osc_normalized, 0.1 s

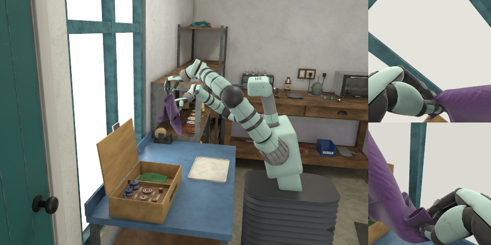R 627 -155 291, 1 67 -74, 98 15 16, 0, tips 13 37 102, 18 47 104, 4 47 104. L 630 27 441, 33 -4 -94, -93 12 -33, 0, tips 13 -33 106, 18 -42 105, 6 -42 107. Base. Camera 290 1589 758, 16 -95 -28, -98 -17 3

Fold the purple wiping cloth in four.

[-0.001, 0.018, -0.015, 0.019, 0.006, 0.012, 1.00, 0.000, 0.000, 0.000, 0.000, 0.000, 0.000, 0.000, 0.000, 0.000, 0.000, -0.017, 0.028, 0.045, -0.015, 0.008, 1.00, 0.000, 0.000, 0.000, 0.000, 0.000, 0.000, 0.000, 0.000, 0.000, 0.000, 0.000, 0.000]
